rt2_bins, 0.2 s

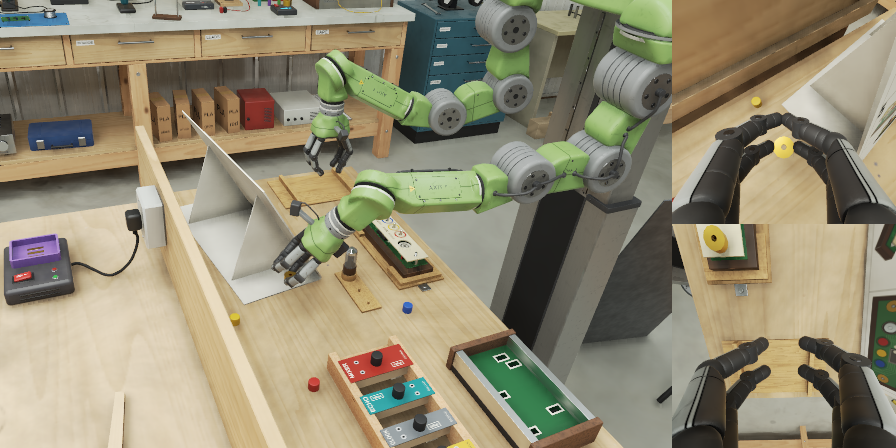R 478 -286 126, 0 0 -100, 100 1 0, 33, tips 18 -24 147, 18 24 147, -18 24 146, -18 -24 147. L 720 65 111, 51 -35 -79, -57 -82 -1, 0, tips 18 4 147, 18 -9 147, -18 -18 147, -18 19 147. Base. Camera 1068 944 837, -38 -75 -54, -91 41 8

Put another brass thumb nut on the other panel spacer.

0 128 128 128 128 128 128 189 128 128 128 128 128 128 128 128 128 128 128 128 95 122 140 127 128 102 255 128 128 128 128 128 128 128 128 128 128 128 128 128 128 128
